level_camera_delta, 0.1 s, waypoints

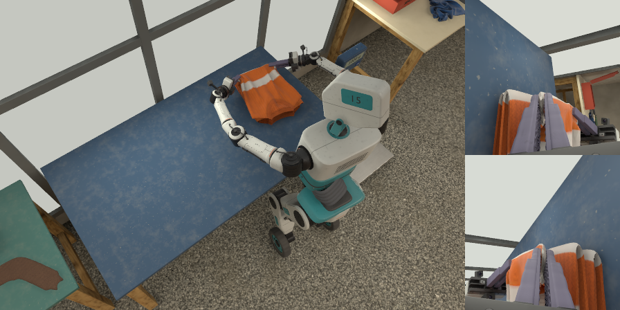R 275 1606 1523, -94 33 7, 34 94 9, 7. L 75 1605 1421, 47 33 82, 25 -94 23, 7. Base. Camera 1684, 2 87 49, 100 -3 0

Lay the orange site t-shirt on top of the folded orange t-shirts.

R496505507497503500498 L496505507498497498498 B501500500
